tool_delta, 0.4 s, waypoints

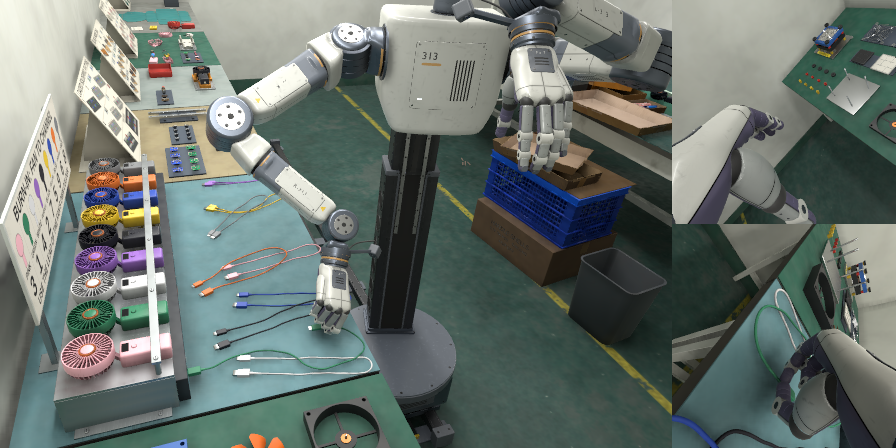R 6 779 800, -40 91 -13, 32 0 -95, 0, tips 18 41 107, 19 53 108, 7 45 63, -10 43 56, -22 42 51. L 276 293 691, 0 100 0, -4 0 100, 96, tips 15 12 123, 21 -106 124, 4 -106 125, -13 -107 122, -28 -104 102. Base. Camera 791, 3 54 84, 100 -5 0

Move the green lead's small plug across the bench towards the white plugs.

R467500527500500500500t500504498i501495497m500500500r500500500l500500500 L500500500 B500500500
